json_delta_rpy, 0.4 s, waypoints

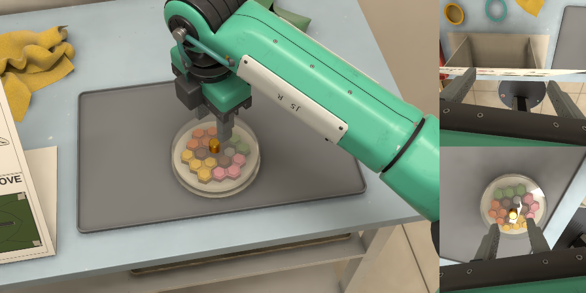R 639 -186 107, 1 0 -100, -79 -61 -1, 42. L 619 218 333, 0 0 -100, 0 -100 0, 110. Camera 202 -207 701, 55 2 -83, -1 -100 -3

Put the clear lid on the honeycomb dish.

{"right": {"position": {"x": -0.1, "y": 0.2, "z": 45.6}, "rotation": {"roll": -0.1, "pitch": 0.1, "yaw": 0.0}}, "left": {"position": {"x": -0.1, "y": 0.3, "z": -0.1}, "rotation": {"roll": 0.0, "pitch": -0.1, "yaw": 0.0}}}
